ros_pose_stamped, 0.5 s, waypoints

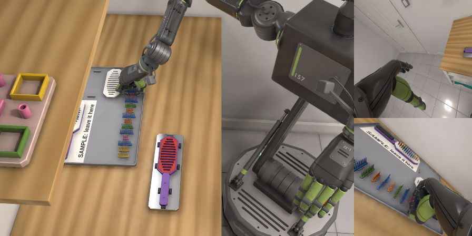R 389 -507 12, 0 0 -100, 67 -74 0, 8, tips 17 31 106, 18 63 108, 7 43 74, -10 40 66, -22 39 59. L 463 200 352, 0 0 -100, -100 0 0, 96, tips 15 12 123, 21 -106 124, 4 -106 125, -13 -107 122, -28 -104 102. Base. Camera 938 279 1087, -43 -44 -79, -70 71 -1
right_pose: {position: {x: 0.3890, y: -0.5072, z: 0.0117}, orientation: {x: 0.933, y: 0.360, z: 0.002, w: 0.001}}
right_gripper: {position: 0.0079}
right_thumb: {thumb_x: 0.0175, thumb_y: 0.0305, thumb_z: 0.1064}
right_index: {index_x: 0.0181, index_y: 0.0633, index_z: 0.1075}
right_middle: {middle_x: 0.0065, middle_y: 0.0435, middle_z: 0.0737}
right_ring: {ring_x: -0.0101, ring_y: 0.0401, ring_z: 0.0661}
right_little: {little_x: -0.0215, little_y: 0.0394, little_z: 0.0594}
left_pose: {position: {x: 0.4632, y: 0.1996, z: 0.3517}, orientation: {x: 0.707, y: -0.707, z: -0.001, w: 0.001}}
left_gripper: {position: 0.0960}
left_thumb: {thumb_x: 0.0150, thumb_y: 0.0120, thumb_z: 0.1231}
left_index: {index_x: 0.0211, index_y: -0.1056, index_z: 0.1242}
left_middle: {middle_x: 0.0040, middle_y: -0.1062, middle_z: 0.1253}
left_ring: {ring_x: -0.0125, ring_y: -0.1069, ring_z: 0.1215}
left_little: {little_x: -0.0281, little_y: -0.1044, little_z: 0.1022}
base: {forward: 0.0000, left: 0.0000, turn_left: 0.000}

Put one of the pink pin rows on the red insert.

right_pose: {position: {x: 0.3889, y: -0.5075, z: 0.0112}, orientation: {x: 0.933, y: 0.360, z: 0.002, w: 0.001}}
right_gripper: {position: 0.0003}
right_thumb: {thumb_x: 0.0175, thumb_y: 0.0355, thumb_z: 0.1064}
right_index: {index_x: 0.0181, index_y: 0.0583, index_z: 0.1075}
right_middle: {middle_x: 0.0065, middle_y: 0.0435, middle_z: 0.0738}
right_ring: {ring_x: -0.0101, ring_y: 0.0401, ring_z: 0.0656}
right_little: {little_x: -0.0213, little_y: 0.0394, little_z: 0.0596}
left_pose: {position: {x: 0.4632, y: 0.1995, z: 0.3517}, orientation: {x: 0.707, y: -0.707, z: -0.001, w: 0.001}}
base: {forward: 0.0000, left: 0.0001, turn_left: 0.000}
